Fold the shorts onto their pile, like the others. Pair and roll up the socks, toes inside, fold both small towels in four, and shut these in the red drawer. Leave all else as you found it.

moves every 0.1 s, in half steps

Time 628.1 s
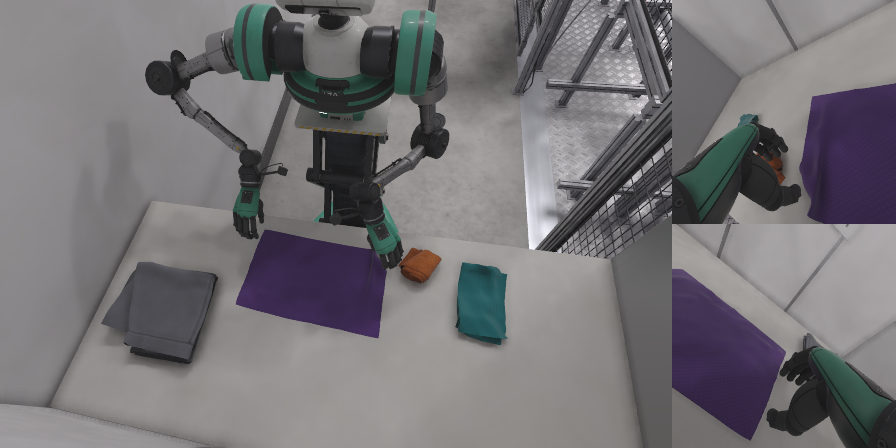C560 R419754393497597478483478404050t515514624i521579625m504579625r487580622l473582609e365676477 L513753364500600499456501590050t515485625i521421625m504421625r488420621l472418610e558726449

R498496468512504498500 L495500476498532500500
R497496466510504498500 L495498476500532502500
R495496464510504498500 L495498476500532502500
R495498462512504498500 L495498474500532500500
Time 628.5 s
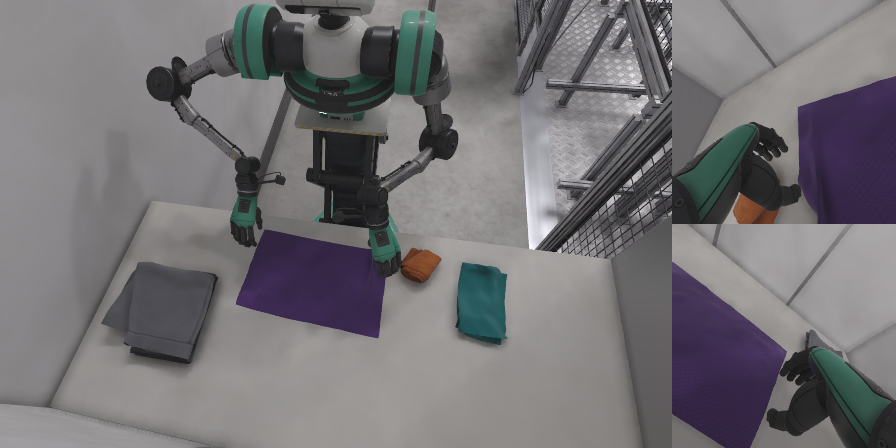C560 R418754386498599486480486403050t515514624i521579625m504579625r487580622l473582609e366678472 L512752359500600499478501597050t515485625i521421625m504421625r488420621l472418610e563724445

R494496460512504498500 L495500473498532500500
R496496458510504498500e507506464 L495498473498532500500
R494498458510504498500 L495498473500530502500
R494498460510504500500 L495500474500528502500
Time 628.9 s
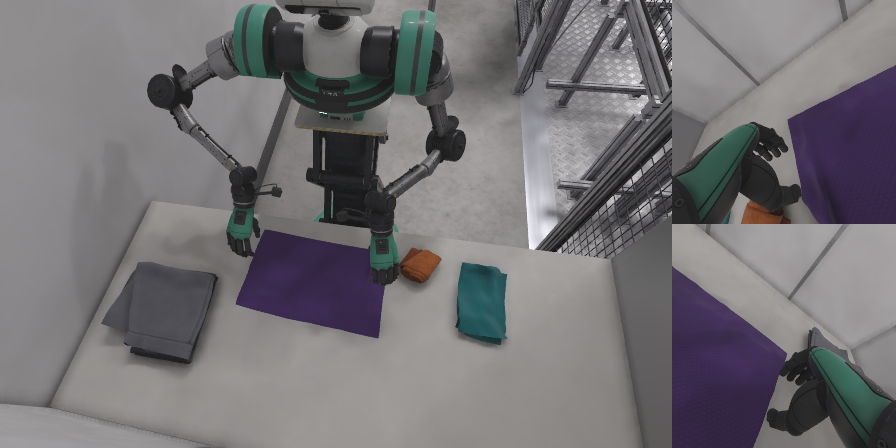C560 R417753378499600494477494403050t515514624i521579625m504579625r487580622l473582609e367680465 L511752353500600499500501600050t515485625i521421625m504421625r488420621l472418610e568722441

R495498464508502500500 L493500477500526502500
R497498472506502499500 L495500483498520500500
R496498480504502499500 L495498487498512500500
R500500490 L499498494500506500500
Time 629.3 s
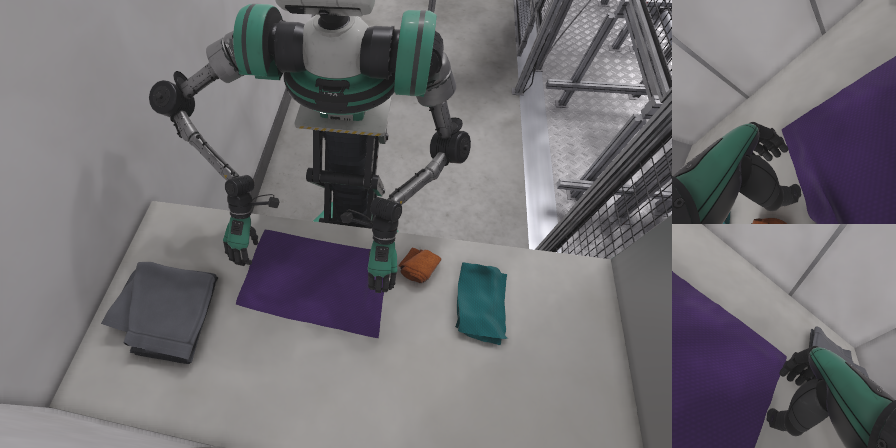C560 R416753372500600499475499403050t515514624i521579625m504579625r487580622l473582609e369682460 L510752349500600498515502599050t515485625i521421625m504421625r488420621l472418610e570720437

R499500496
R500500500500500500500
L500500500
L500502500
R500508500 L501510496500502500500
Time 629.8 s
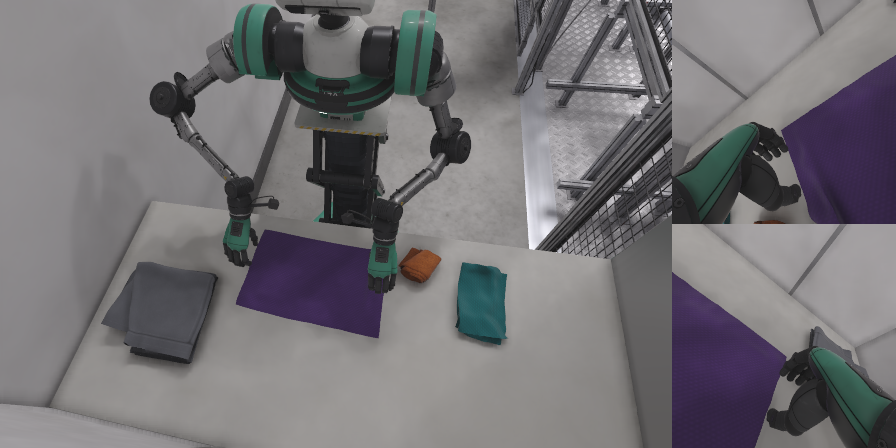C560 R416753372500600499475499403050t515514624i521579625m504579625r487580622l473582609e369682459 L510752349500600499516501599050t515485625i521421625m504421625r488420621l472418610e570720437

R498520500 L501518494500504500500
R498534500 L502530489500506500500
R498542500502500500500 L504540489500506500500
R498546500 L504546491500506500500
